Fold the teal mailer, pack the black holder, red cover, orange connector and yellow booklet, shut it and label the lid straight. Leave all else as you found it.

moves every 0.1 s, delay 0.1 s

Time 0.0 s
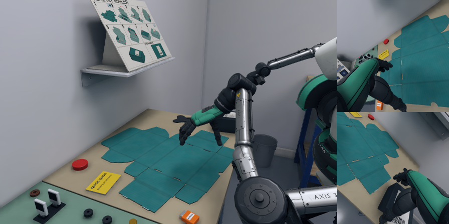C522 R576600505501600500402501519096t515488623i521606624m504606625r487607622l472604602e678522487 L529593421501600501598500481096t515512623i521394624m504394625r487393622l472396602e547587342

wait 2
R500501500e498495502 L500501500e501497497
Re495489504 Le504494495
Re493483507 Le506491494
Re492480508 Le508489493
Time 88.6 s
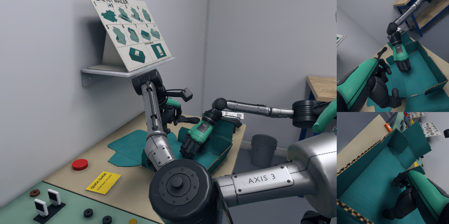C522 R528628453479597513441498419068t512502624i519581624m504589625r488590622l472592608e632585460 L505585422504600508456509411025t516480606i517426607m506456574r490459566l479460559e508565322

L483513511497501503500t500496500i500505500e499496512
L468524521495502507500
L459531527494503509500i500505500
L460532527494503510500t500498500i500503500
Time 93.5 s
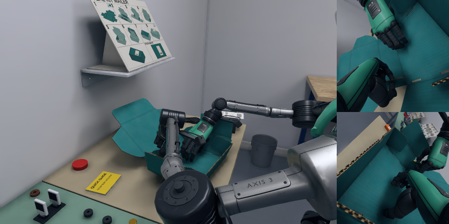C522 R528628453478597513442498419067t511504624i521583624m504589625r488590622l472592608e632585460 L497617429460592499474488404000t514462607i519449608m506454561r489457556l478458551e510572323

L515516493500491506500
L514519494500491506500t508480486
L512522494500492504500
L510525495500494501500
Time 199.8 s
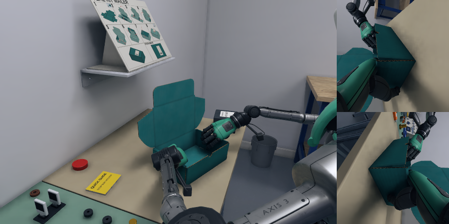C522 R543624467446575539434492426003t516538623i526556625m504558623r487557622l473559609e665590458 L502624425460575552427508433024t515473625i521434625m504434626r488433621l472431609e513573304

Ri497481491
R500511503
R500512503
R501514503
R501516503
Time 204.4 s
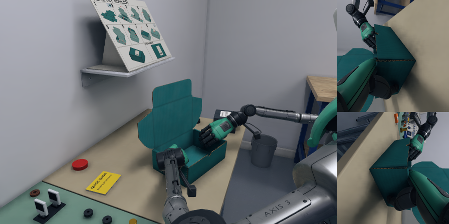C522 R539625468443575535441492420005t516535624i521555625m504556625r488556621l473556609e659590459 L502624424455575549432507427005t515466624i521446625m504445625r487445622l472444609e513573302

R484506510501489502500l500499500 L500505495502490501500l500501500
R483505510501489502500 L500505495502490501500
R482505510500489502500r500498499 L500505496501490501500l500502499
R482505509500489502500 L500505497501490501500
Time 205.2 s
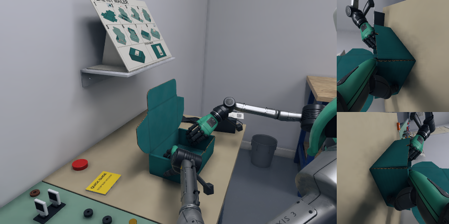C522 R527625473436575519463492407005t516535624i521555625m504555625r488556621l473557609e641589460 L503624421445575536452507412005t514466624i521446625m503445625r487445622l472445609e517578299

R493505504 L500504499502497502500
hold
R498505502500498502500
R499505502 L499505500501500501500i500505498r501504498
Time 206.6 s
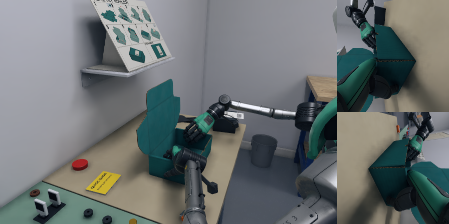C522 R525624474437576514469492405012t516532625i522559626m504559626r487559621l473559610e636587460 L503624420443575534457508410005t515466624i521446625m503446625r487445622l472445609e518580299

R501477500492499489500t499493500i499512500m500510500r500510500l500512500
R502458499491499486500i499505500l499508500
R501443497489503487500t500499500i500499500e487471513
R497441492487512492500
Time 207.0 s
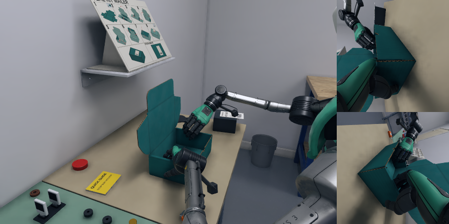C522 R526611474451587504467486407034t515523625i521573625m504571626r487571621l473574610e630578464 L503624420443575534457508410005t515466624i521446625m504446625r487446622l472445609e518580299

R492445488487521498500i500499500
R488449484487527503500 Lt502485495i500504499m501503499l501501500
R487450482487531506500
R487451480487533507500
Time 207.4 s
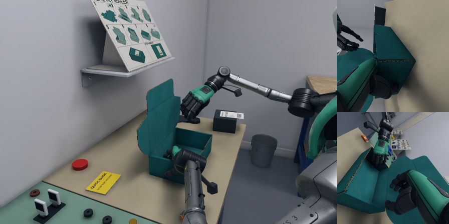C522 R524592470454589502445473421034t515522625i521572625m504571626r487571621l472574610e633576466 L503624420443575534457508410005t515466624i521446625m504445625r487446622l472445609e518580299

R487450479487533508500
R487450478487532508500 Lr501505498
R485451479486532508500
R481454481486532507500
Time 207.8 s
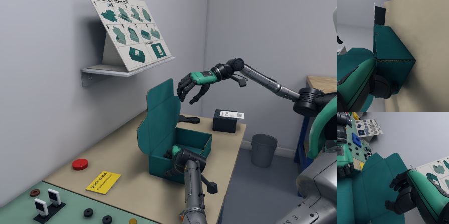C522 R518571462448585510420456459034t515522625i521572625m504571626r487571621l472574610e638575468 L503624420443575534457508410005t515466624i521446625m504445625r487445622l472444609e518580299

R474458485486533507500
R465462490486533506500
R461477494487530506500
R461499498490525504500
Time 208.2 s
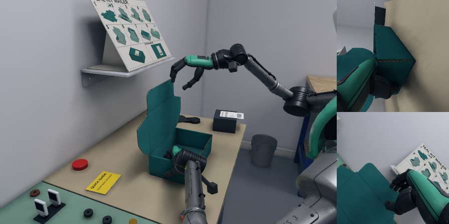C522 R508553456445582518417444506034t515522625i521572625m504571626r487571621l472574610e623573464 L503624420443575534457508410005t515466624i521446625m504445625r487445622l472444609e518580299

R470518501493518502500
R482524503
R493521503499503500500
hold
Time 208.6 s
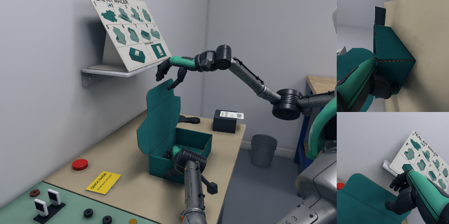C522 R497555455447582523425442532034t515522625i521572625m504571626r487571621l472574610e611574456 L503624420443575534457508410005t515466624i521446625m504445625r487445622l472444609e518580299

R499504501
hold
hold
hold
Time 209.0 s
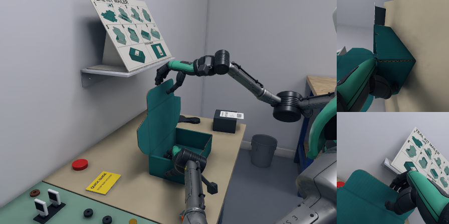C522 R496558455447582523425442533034t515522625i521572625m504571626r487571621l472574610e612576455 L503624420443575534457508410005t515466624i521446625m504445625r487445622l472444609e518580299

hold
R502502500t500506500i500495500m500494500r500496500l500495500 L499506500t503477491i499508497m500506498r501506497
R503503500 L499507499t504470486i499512495m500508496r501507497l500502499
R504503501t500506500i500495500m500494500r500496500l500495500 L499509499t504469486
R503503501t500505500i500495500m500494500r500496500l500494500 L499510500
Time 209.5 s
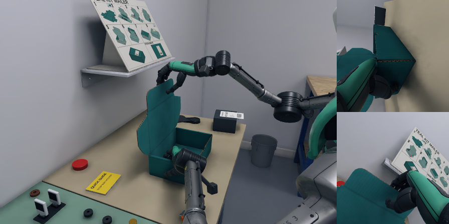C522 R497559455447582523425442532024t515527625i521567625m504566626r487568621l472570610e612576456 L503624420443574534457508410004t515465624i521447625m504446625r487446622l472445609e518580299

Rt500505500i500495500m500494500r500496500l500494500 Ll501502500
Rt500504500i500495500m500494500r500496500l500499500 L499511500t504470486i498514493r501504498
R499501501t500505500i500495500m500494500r500496500
Rt500505500i500495500m500494500r500496500 L499511499
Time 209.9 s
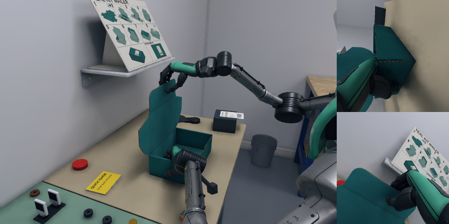C522 R498559455447582523425442532011t515533625i521560625m504558626r487563621l472566610e613577456 L503624420443575534457508410004t514465624i520447625m504446625r488446621l472445610e518580299

R501501500500500501500t500505500i500495500m500494500r500496500
R506502498501500503500t500505500i500495500m500494500r500496500
R518506493504500507500t500502499i500499499m500498499r500494500l500499500
R528510489506500512500t501513495i500494497m501496497r500491500l500498499
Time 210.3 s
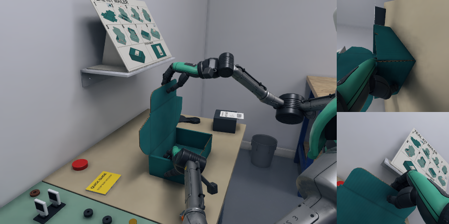C522 R500559454445580524427440532004t515536625i521557626m504553627r487558621l472567610e614578456 L503624420443575534457508410004t514465624i519447624m504446625r488446621l472445610e518580299

R527516489507500516500t503524490i499489495m501494496
R519520492508500519500t504529486i499486494m501490495r501495498l501498500
R508524497508501521500m500490495r502492497
R500529500509501521500t504524488i499486494m500489494r502491496
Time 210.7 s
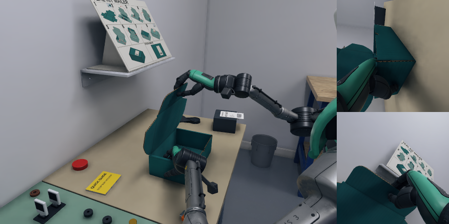C522 R510563451428561532444421524000t515542623i521555624m504554626r487556623l472565609e629590454 L503624420443575534457508410004t514465624i519447624m504446625r488445621l472445610e518580299

R493532503509501520500t504524488m501490495r501493497l500498500
R489534505508500519500r501492496
R488532506506500516500l500498500
R489528506504500511500e495524446
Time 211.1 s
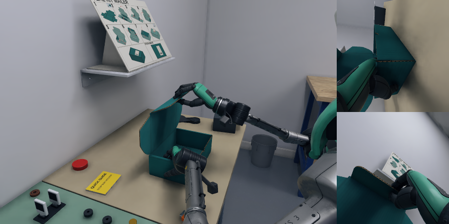C522 R509570451413533537469406513000t515544622i520556625m505556627r487556623l472563609e637605440 L503624420443575533457508410004t514465624i519447624m504446625r488445621l472445610e518580299

R490523506503501508500r501495498l500498500e493511467
R489521505503501507500e494501492
R488520505503500508500t503526487i500487495l500498499e496493516
R487520506503500508500e495487528
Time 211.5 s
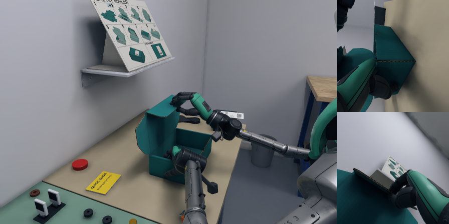C522 R505576452410519540482402507000t515542623i520556624m505557627r488556622l472561609e635611426 L503624420443575533457508410004t514465624i519447624m504446625r488445621l472445610e518580299

R486522506502500508500
R492515503500500502500
R503505499496499492500e509508490
R510497495494499486500t503525487i499484494e515516474
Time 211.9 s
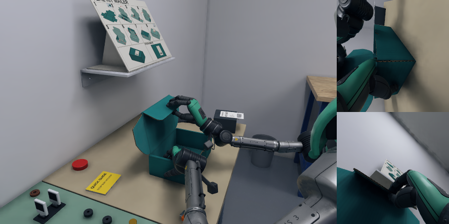C522 R503578453409509540492400503000t515543623i521557625m505558627r488557623l473560608e632606435 L503624420443575533457508410004t514465624i519447624m504446625r488445621l472445610e518580299

R512494495494500487500e512517469
R511494495494500489500e508512475
R510492496495500490500e508504496
R509491496495499489500e510494520
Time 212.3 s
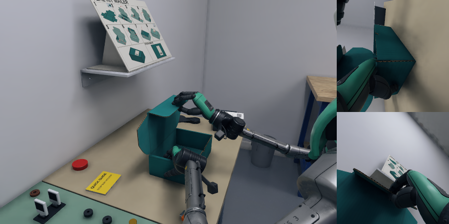C522 R509574451412527539476404511000t515542623i520555625m505556627r488556623l473560608e637612426 L503624420443575533457508410004t514465624i519447624m504446625r488445621l472445610e518581299

R508492496495499489500e509488533
R505497497497500492500t504526486i500487494m500489495r500496499e506490525
Re502495511
R498501500499500499500
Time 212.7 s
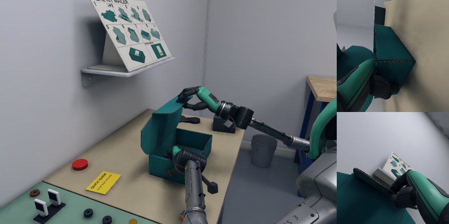C522 R512572450415537537466407514000t515543623i520555625m505556626r487556623l473560608e640608435 L503624420443575533457508410004t514465624i519447624m504446625r488445621l472445610e518580299

hold
R498502500
hold
Rt502514494i500493497m500494497r500498499 L499510499t502484495i500507497m501504498r500502499
Rt500499500i500499500m500499500r500499500 L499508499t500499500i500501500m500501500r500501500l500500501
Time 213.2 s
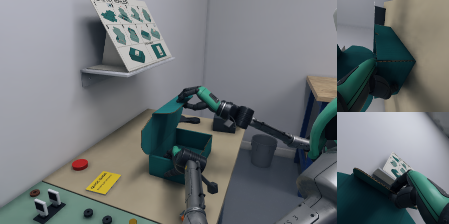C522 R512571450415537537466407514000t515542623i520556625m505556627r487556623l473560608e640608436 L503624420443575533457508410004t514466624i519447625m504446625r488445621l472445610e518580299

Ri500501500m500501500r500501500l500501500 L499506499t500501500i500499500m500499500r500499500l500499500
Rt500499500i500502500m500502500r500502500l500502500 L498504498t500501500i500498500m500498500r500498500l500498500
R502500499t500499500i500502500m500502500r500503500l500503500 L498501498t500501500i500498500m500497500r500497500l500498500
R508496496t500498500i500502500m500502500r500503500l500503500 L499499498500501500500t500502500i500497500m500497500r500497500l500497500
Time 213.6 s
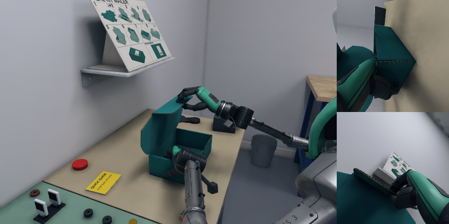C522 R512572450415537537466407515003t515540623i520558625m504559627r487558623l472561608e640608436 L503624420443575534457508410009t514468624i519445625m504444625r487444622l472443610e518580299

R521493496501498498500t500491500i500509500m500510499r501508499l500509500 L499496498500502497500t501507500i500491500m500490500r500491500l501492499
R536491500502494494500t500485501i500516500m500514498r501513499l500512501 L499493498500503494500t501511500i501486500m500487500r500491500l499486499
R541497510504488488500t500483501i500519499m500513498r501510499l500514501 L500487498499504491500t501508500m500489500r500490500l500491500
R535505524506483483500t500488501i501510500r500509499l500508500 L502479498498503490500m500494500r500492500l500491500
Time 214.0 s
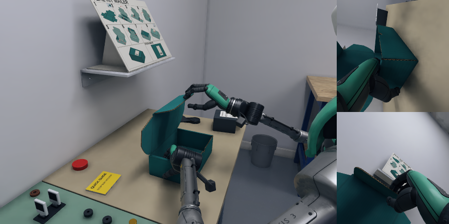C522 R524570449415543531457410509032t515526624i520574625m504572625r488570622l472575609e653602448 L503621419451580535455510412031t515477624i520431625m504431625r487433622l472431610e516576298

R527511533506481482500i501502500l500502500 L503474498498502489500i501497500r500495500
R520510532505485485500t500497500i500496500 L503474498498501490500
R514508524503489488500i500497500 L502475497499501492500
R511506518503490489500 L502475496499501493500t500499500
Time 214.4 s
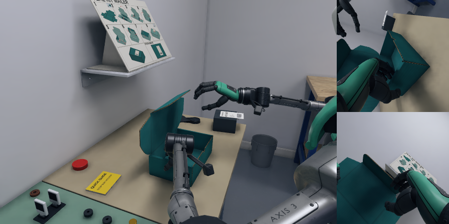C522 R532575459420558518441420493040t515520624i521575625m504575625r488575621l472577609e667581465 L504613419461586533454514412035t515478624i521429625m504429625r487428622l472426609e514571298

R511506518503490490500 L502475496498500493500
R512506518503491491500 L503478496498499493500
R510505515502492492500 L501484493500498495500
R508504513501494494500 L499490490501496496500
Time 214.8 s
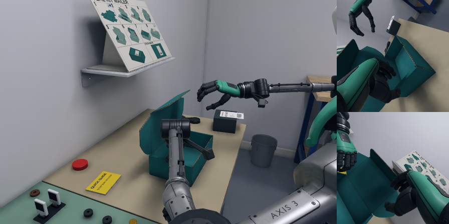C522 R537578466427567511432429481040t515520624i521575625m504575625r488575621l472577609e672560472 L506603417469590532456516412034t515478624i521429625m504429625r487428622l472426609e512568297

R505503509501494495500 L498494487501495497500
R506504509501495495500 L498494487500495497500
R506503510502495495500 L497494487500495497500
R506505511502495494500 L498494488500495497500
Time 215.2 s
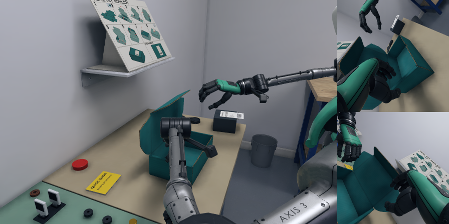C522 R540580471431573507429435474040t515520624i521575625m504575625r488575621l472577609e672540474 L505600411471591530463519409034t515478624i521429625m504429625r487428622l472426609e514564291

R506505510502495494500 L499494489501495497500
R506505510502495494500 L498494488501495497500
R509507515503491491500e487468497 L496491480501492495500
R516511528505484485500e476465497 L494484464502485492500
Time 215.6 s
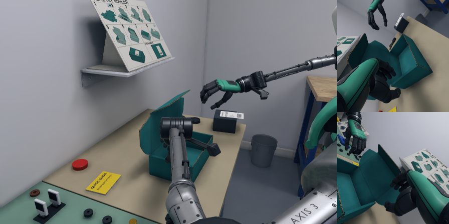C522 R543582475436577504426441468040t515520624i521575625m504575625r488575621l472577609e669532473 L504598407473592530470521407034t515478624i521429625m504429625r487428622l472426609e515561287

R523516539507479478500e469471498 L492478452502480489500
R527520544508477475500e462485501 L492478450502479489500
R523518536507481478500e466496502 L494483461502484491500
R513511520504489487500e480502502 L497492480501491495500
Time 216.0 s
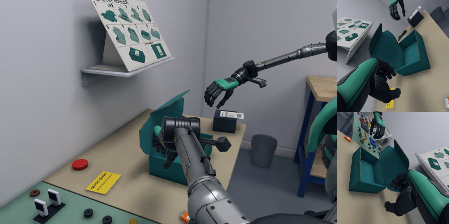C522 R554589491463593497426469440040t515519624i521575625m504575625r488575621l472577609e656521473 L501589387479594526501527404034t515478624i521429625m504429625r487428622l472426609e526539269

Re493502501
hold
hold
hold
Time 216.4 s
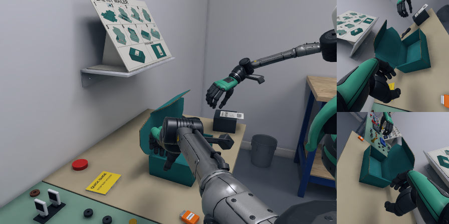C522 R555590493468595497427473437040t515519624i521575625m504575625r488575621l472577609e654522473 L501589386480595526504527404034t515478624i521429625m504429625r487428622l472426609e527537268

hold
L500499500
L500499499
hold
hold
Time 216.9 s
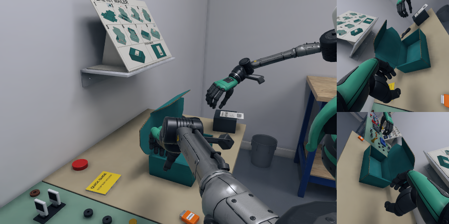C522 R555590493468595497427473437040t515519624i521575625m504575625r488575621l472577609e654521473 L501589385480595525504527404034t515478624i521429625m504429625r487428622l472426609e527537268

hold
R503499503t500494500i500506500m500505500r500506500l500506500 L491500496500493498500t500506500i500495500m500494500r500495500l500495500
R506500507t500488500i500511500m500511500r500512500l500512500 L481500491500486497500t500511500i500489500m500489500r500489500l500490500
R507500509t500484500i500516500m500515500r500516500l500515498e506506501 L475501488499483496500t500516500i500485500m500485500r500486500l500485499
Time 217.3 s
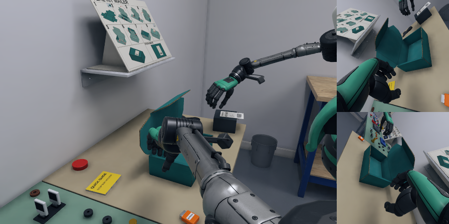C522 R556590493468595497427473437046t515516624i521578625m504578625r488578621l472581610e654522473 L498589384480595524510527404040t515481624i521426625m504425625r487425622l472423610e528537268

R507500509t500487500m500512500r500512500e505508502 L476501488499483496500t500516500i500484500m500485500r500484500l501486498
R507500509l500505498e505508502 L475500489499482496500
R507499510e505506501 L475500489499482497500i500495500l500496499
R507499510l501500500e505506501 L475500489499482497500m500498500
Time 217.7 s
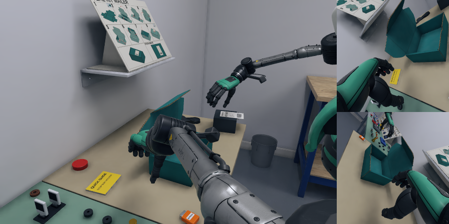C522 R559590498468595497427473437075t515501624i521592625m504592625r488593621l472594607e656525474 L487589379480596517538524410075t515498624i521408625m504409625r487407622l473406608e528537267

R508500509e504506501 L476500488499482496500
R507500509e503506501 L476500488499482496500
R507500509e503506501 L476501489499482496500
R506499509l499501500e502504501 L475500489499483497500
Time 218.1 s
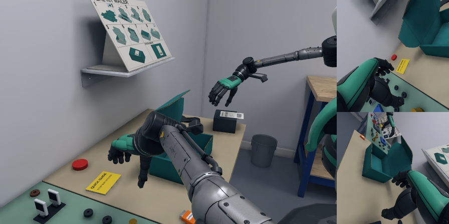C522 R561590501468595497427473437076t515501624i521592625m504592625r488593621l473593608e657527474 L478590374482598512558520421076t515499624i521407625m504408625r487407622l472406608e527538268

R507500509e502505501 L477501489499484497500
L485500493499489498500
R502500502
R500499500
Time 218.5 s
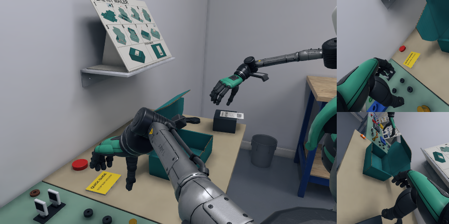C522 R564590504468595497427473437076t515501624i521592625m504592625r488593621l472594607e658529475 L471590371484598507572517433076t515499624i521407625m504408625r487407622l472406608e525541270

hold
hold
hold
R497500500501500501500
R491500501502501503500
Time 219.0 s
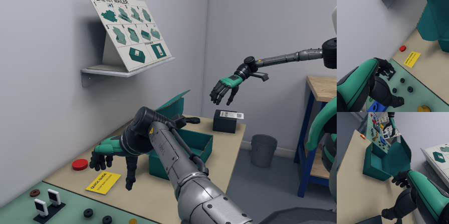C522 R563590504467594498427473437076t515501624i521592625m504592625r488593621l472594607e658529475 L471590371484598507572517433076t515499624i521407625m504408625r487407622l472406608e525541270

R485500502504503505500
R479500504505504506500
R473500505507506507500
R468499506508507508500
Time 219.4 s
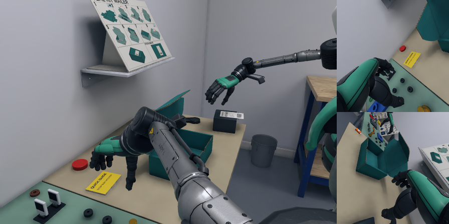C522 R556590505461592504427472438076t515501624i521592625m504592625r488593621l472594607e657529475 L471590371484598507572517433076t515499624i521407625m504408625r487407622l472406608e525541270

R465499507510508510500
R462498508511510511500e489503500
R461498508512512511500e487503501
R460498508513513511500e486504500
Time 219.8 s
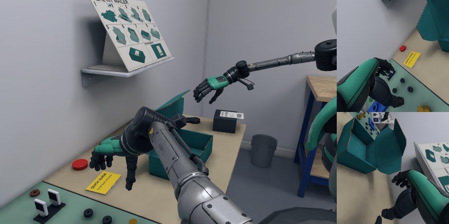C522 R541590509451584521423470443076t515501624i521592625m504592625r488593621l472594607e652531475 L471590371484598507572517433076t515499624i521407625m504408625r487407622l472406608e525541270

R462498509513515510500
R464497510512518509500
R468498510510521508500
R474499511507524508500
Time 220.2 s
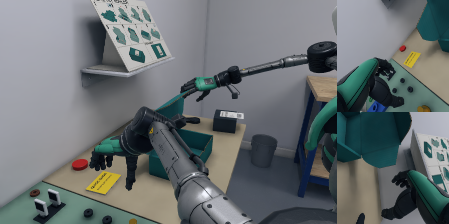C522 R526589513448572546416468456076t515501624i521592625m504592625r488593621l472594607e646533476 L471590371484598507572517433076t515499624i521407625m504408625r487407622l472406608e525541270

R480500511503526507500e483512499
R487503510498529506500e483515499
R494507509495531504500e483516498
R502512508492533503500e484515497
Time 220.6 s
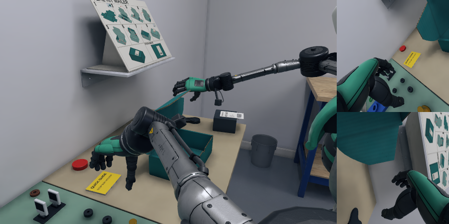C522 R518589518463567564409461488076t515501624i521592625m504592625r488593621l472594607e638537475 L471590371484598507572517433076t515499624i521407625m504408625r487407622l472406608e525541270

R511511509489534504500e487513497
R521510512484538506500e489515498
R530505516480541509500e493514499
R538502518476544513500
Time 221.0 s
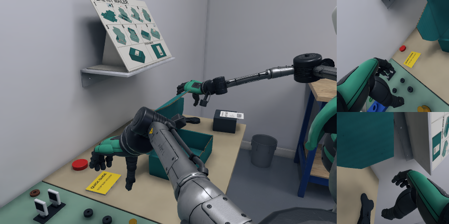C522 R526594524493580560422458547076t515501624i521592625m504592625r488593621l472594607e632544474 L471590371484598507572517433076t515499624i521407625m504408625r487407622l472406608e525541270

R544499518475546515500
R546500514476546515500
R546501509478544514500
R543502504480540512500e503508501
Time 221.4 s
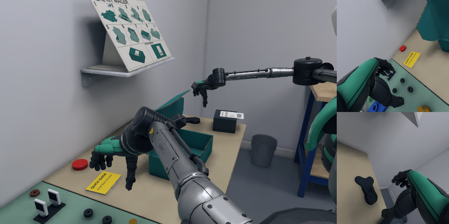C522 R542594528503594535468468589076t515501624i521592625m504592625r488593621l472594607e633546474 L471590371484598507572517433076t515499624i521407625m504408625r487407622l472406608e525541270

R538502499482536509500e503508500
R533502496484531506500e501505500
R528501494487526504500e502503500
R524501494489521502500e502503500
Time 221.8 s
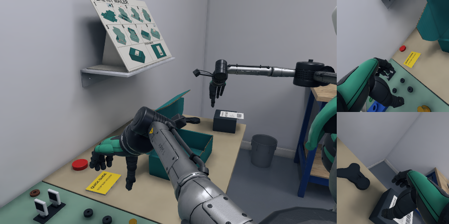C522 R556595527501599511517489598076t515501624i521592625m504592625r488593621l472594607e635549474 L471590371484598507572517433076t515499624i521407625m504408625r487407622l472406608e525541270

R518500495492516501500
R512499497494511501500
R506499498
R503500499499502500500
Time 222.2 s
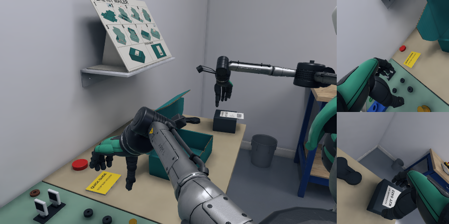C522 R563595524500600500537500593076t515501624i521592625m504592625r488593621l472594607e636550475 L471590371484598507572517433076t515499624i521407625m504408625r487407622l472406608e525541270

hold
hold
R500499500
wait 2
B501500500
B506500500
